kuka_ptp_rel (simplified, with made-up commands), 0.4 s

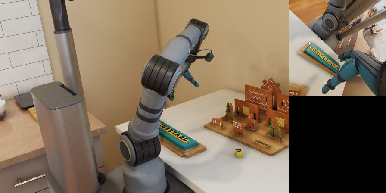R joints 88 30 124 104 -1 98 -131, 302 104 185, 31 14 -94, -93 25 -27, 81, tips 13 -11 103, 18 90 104, 3 89 105. Torso joints 446. Base. Camera -356 -877 618, 43 83 -35, 86 -49 -12

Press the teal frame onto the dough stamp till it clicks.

PTP_REL {A1 -1.08, A2 -1.18, A3 -2.30, A4 -1.31, A5 0.25, A6 0.39, A7 -0.86}
